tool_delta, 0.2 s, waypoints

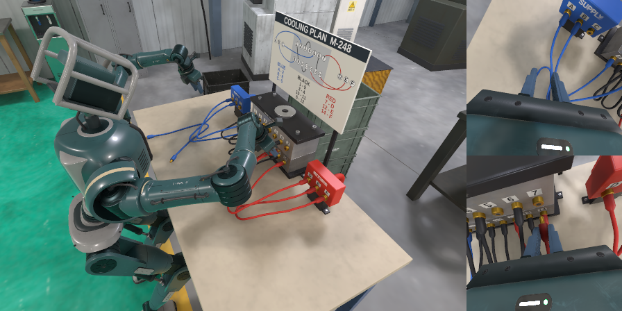R 161 667 769, 52 82 25, 44 0 -90, 16. L -165 598 1147, 27 92 29, 71 1 -70, 28. Base. Camera 808, 0 67 75, 100 -1 0

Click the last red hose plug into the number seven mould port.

R505500504500500500484
